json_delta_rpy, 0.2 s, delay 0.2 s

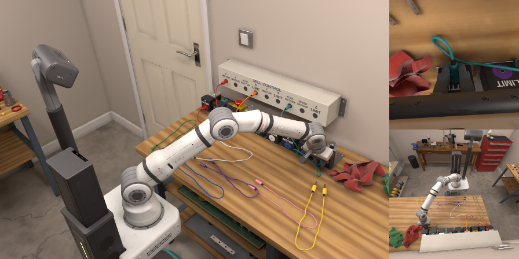R 710 -407 34, 38 -1 -92, 3 100 0, 15. Base. Camera -434 -910 1110, 54 60 -59, 69 -71 -9

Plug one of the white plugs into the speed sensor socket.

{"arm": {"grip": 0.28}}
